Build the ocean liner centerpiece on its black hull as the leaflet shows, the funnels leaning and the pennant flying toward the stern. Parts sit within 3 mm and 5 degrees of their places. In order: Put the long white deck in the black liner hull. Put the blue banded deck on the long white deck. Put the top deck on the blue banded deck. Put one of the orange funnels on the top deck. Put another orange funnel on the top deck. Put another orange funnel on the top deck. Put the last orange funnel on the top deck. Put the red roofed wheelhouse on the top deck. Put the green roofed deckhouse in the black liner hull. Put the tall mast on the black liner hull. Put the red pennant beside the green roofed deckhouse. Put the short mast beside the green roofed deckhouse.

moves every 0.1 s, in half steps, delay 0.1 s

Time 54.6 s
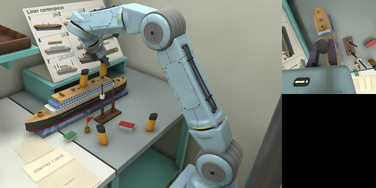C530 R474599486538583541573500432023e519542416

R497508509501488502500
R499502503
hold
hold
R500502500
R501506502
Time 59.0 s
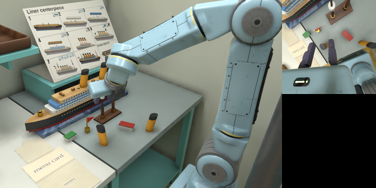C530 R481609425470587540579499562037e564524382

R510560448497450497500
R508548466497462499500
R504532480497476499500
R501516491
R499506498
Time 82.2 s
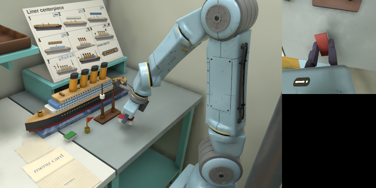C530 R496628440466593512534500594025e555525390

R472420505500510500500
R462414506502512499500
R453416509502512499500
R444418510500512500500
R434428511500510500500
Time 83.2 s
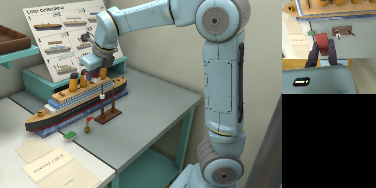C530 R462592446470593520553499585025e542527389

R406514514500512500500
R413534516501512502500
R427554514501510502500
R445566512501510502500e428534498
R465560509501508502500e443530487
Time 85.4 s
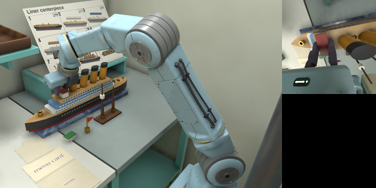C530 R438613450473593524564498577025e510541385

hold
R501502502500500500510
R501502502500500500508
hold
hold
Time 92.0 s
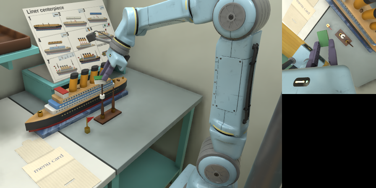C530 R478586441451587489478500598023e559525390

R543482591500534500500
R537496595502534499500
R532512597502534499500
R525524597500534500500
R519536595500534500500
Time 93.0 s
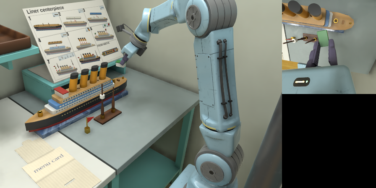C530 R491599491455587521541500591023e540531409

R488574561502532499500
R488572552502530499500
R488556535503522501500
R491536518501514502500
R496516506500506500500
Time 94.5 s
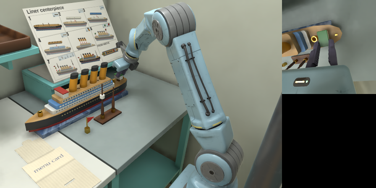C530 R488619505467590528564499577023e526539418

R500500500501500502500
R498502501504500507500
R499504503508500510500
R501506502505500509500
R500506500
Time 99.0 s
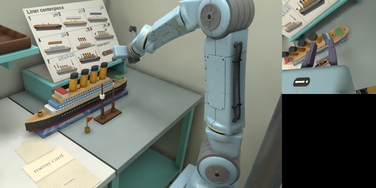C530 R488594489451561562584513553032e552526394

R496496487503504503500
R500496487503506501500
R496494489503504501500
R496494487503504503500
R499498490503506503500
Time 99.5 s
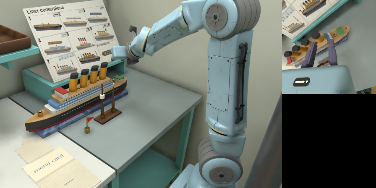C530 R487592486452558566585513550032e553525391

R498498488503504503500
R496496489503504503500e494500483
R498496488503506503500e491500478
R494496483503506503500e487500475
R496496480503506503500e491500473
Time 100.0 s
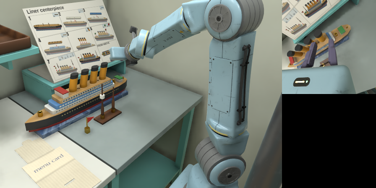C530 R487591482453555569587514547032e552525387

R496496480503506503500e491500473
R496496482505506503500e492500475
R498498482504506501500e494502477
R496498482504506501500e492502475
R496498482503506503500e490502476
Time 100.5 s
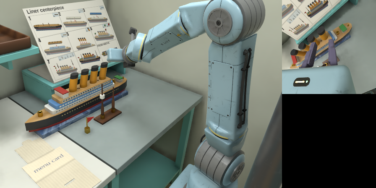C530 R486590477456551574589515543032e550526381

R496498476505508503500e487502466
R493500452509512503500
R488504432514518504500e466516414
R488512426513520502500e458524404
R489522428511514496500
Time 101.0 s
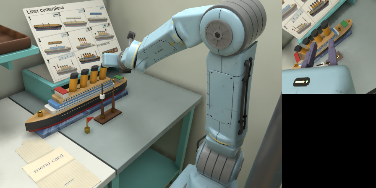C530 R483591465464543583593515533032e543529363

R488536424508506491500
R485552423502498487500
R487570435494490483500
R491574448492486482500
R496558470491490486500
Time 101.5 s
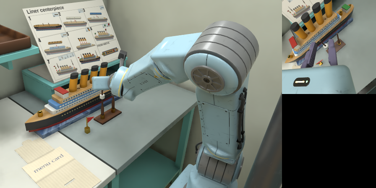C530 R480604445468545583594504534032e536535348

R497538484492494490500
hold
R500504500
hold
hold
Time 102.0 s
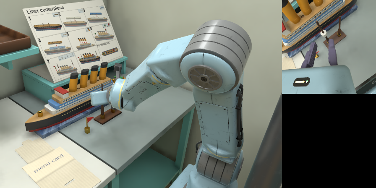C530 R479611442467550580593500538032e534535350

R499500503
R496504506
R492508513501502502500
R488512521
R486516528e481490552
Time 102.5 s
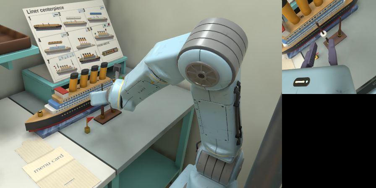C530 R478612445468550581593500537032e531535354

R487518530e484490560
R488516529e484494554
R487514523e485496545
R489510516e490498533
R492506509501500502468e494500521
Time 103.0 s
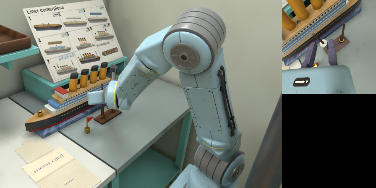C530 R474617452468550581593500537032e527533367

R495504504e498500513
Re501498510
R498500501
hold
hold
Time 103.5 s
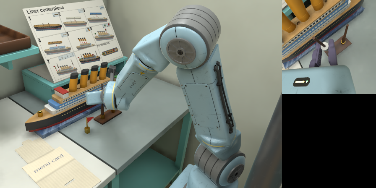C530 R473617453468549581593501537017e527533369

hold
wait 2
R500492500
R502482499
R502466499
R501452496
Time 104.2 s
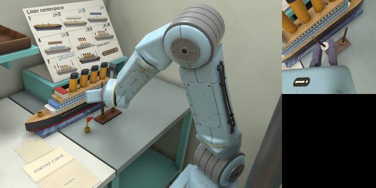C530 R474613453468549581593501537017e530532368

R499440484499496498500
R494436470501492497500e591470533
R481434456502490499500e599470564
R465436444499488498500e576480566
R439446442499486498500e521496512
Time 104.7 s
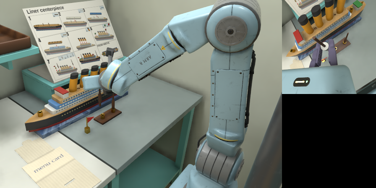C530 R470596443462550578590500544017e552525379

R419462451500486500500e468508454
R403480460500484500500
R398494472500484500500
R393506482500484500500
R393514489500484500500
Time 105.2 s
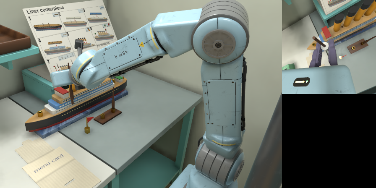C530 R444591433452550572583499556017e535531365

R396524496500486500500
R403530500500486500500
R432526503500488500500
R459520505498492501500
R482510502
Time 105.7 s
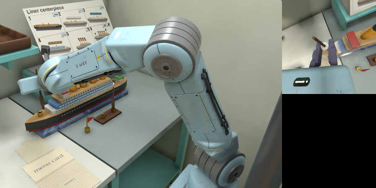C530 R422598433444550566576499565017e517539364

hold
hold
hold
R500502500
R498502501
R496504499
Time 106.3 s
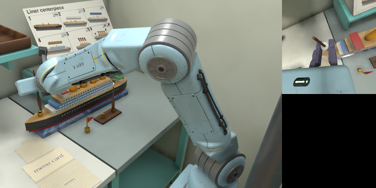C530 R421598433444550566576499565017e516539364

R498506501
R500508500
R500508500
R500508500
R501508502
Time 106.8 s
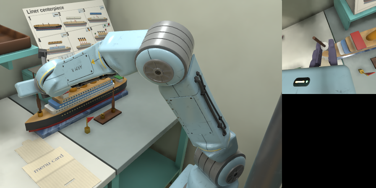C530 R421600433444550566576499565017e515541363

R500508500
R500510500
R503512501
R503512501
R503510501
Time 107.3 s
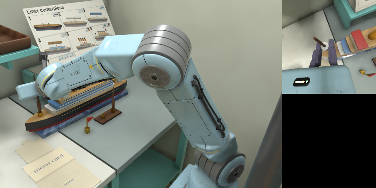C530 R421603433444550566576500565017e513542361

R500510500
R500508500
hold
hold
R500500500500500500500
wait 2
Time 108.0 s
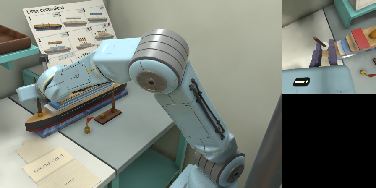C530 R421604433444550566576500565017e512543359

hold
R500500500500500500513
hold
hold
hold
hold
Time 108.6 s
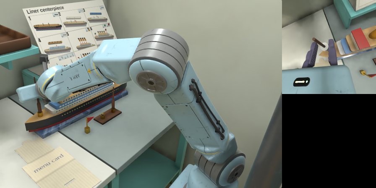C530 R421604433444550566576500565030e512543359

hold
R501502502
R503504503
R504502505
R506500504
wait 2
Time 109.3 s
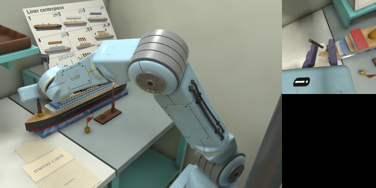C530 R422604434444550566576500565030e512543359

hold
R504496494
R509492489
R518484479
R526478470499498498500
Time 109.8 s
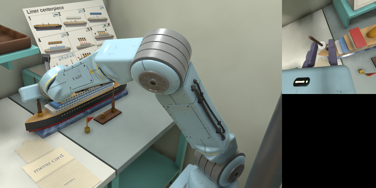C530 R424603432444550566576500565030e515541358

R532474469499492498500
R532476475499486496500
R520486485e542474526
R507496496498496501500e520484529
Re509488529
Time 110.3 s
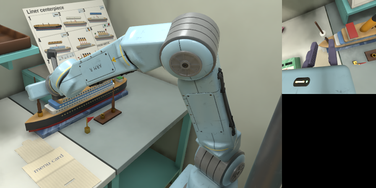C530 R431598426440552561571499570030e527534363

R500498500500500500500e507490529
Re508492531
Re508492531
Re507492529
Re507494527
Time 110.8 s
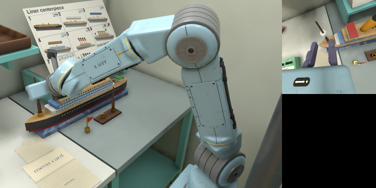C530 R430598426440552561571499570030e529532371

Re507496527
Re506496525
Re506496523
Re504496524
Re506496523
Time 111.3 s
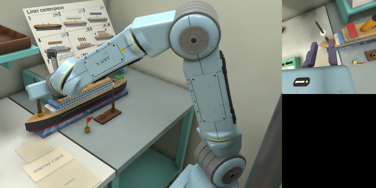C530 R430598426440552561571499570030e530531378

R500498500e506496523
Re505498522
R500500500e502498520
Re502498520
Re503500522
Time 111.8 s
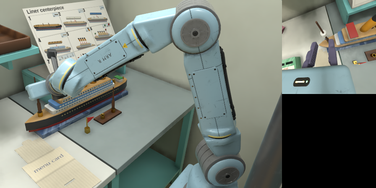C530 R430598426440552561571499570030e531530384

Re503500522
Re502500520
Re502500520
Re502500520
R500500500e502500520
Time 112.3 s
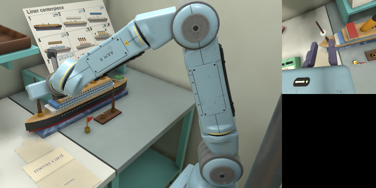C530 R430598426440552561571499570030e532530390

Re502500520
R500500500e502502520
Re501502523
Re502502525
R500500500e502502525
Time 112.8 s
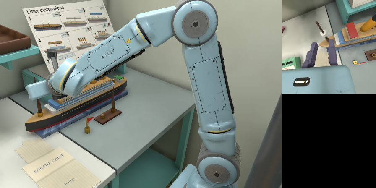C530 R430598426440552561571499570030e532531396

Re501504523
Re502504525
Re500504527
Re499506530
Re499506530
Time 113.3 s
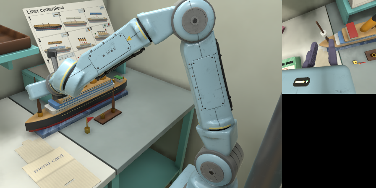C530 R431598426440552561571499570030e532532403

Re500508532
Re499508534
Re499510534
R500500500502498499500e499512536
R509496503499488498500e525502530
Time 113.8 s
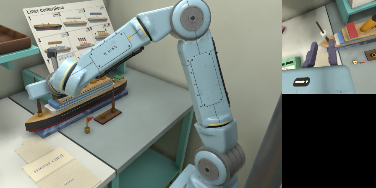C530 R431598426440552561571499570030e532534412

R525492506496472495500e557486515
R537490509493462492500e574478501
R537498511492458490500e573480499
R539506515494458489500e564488504
R537514515495458491500e557496519
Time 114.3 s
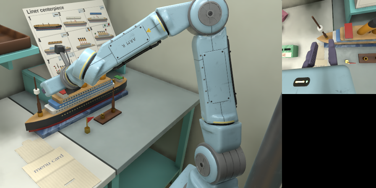C530 R438596428429558539547499588030e549530414

R534518514495458491500e550512555
R534522514496460489500e551538605
R534524514497460490500e552562634
R533528512497458490500e547576636
R533532510498456488500e539586626
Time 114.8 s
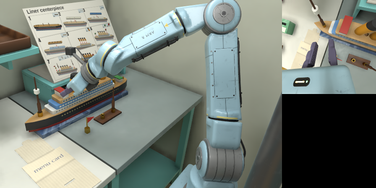C530 R448602432425566509511499599030e563541440

R530536509500456487500e530594617
R530540509500454487500e520606611
R532546508500452487500
R532550508502448487500
R530554507504446488500
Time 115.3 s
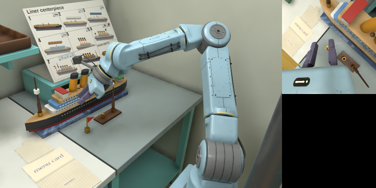C530 R457612435435573480469499595030e568570468

R527558506504446488500
R525558505506448487500
R522556503506450487500
R515544501505462490500
R507530502504476492500
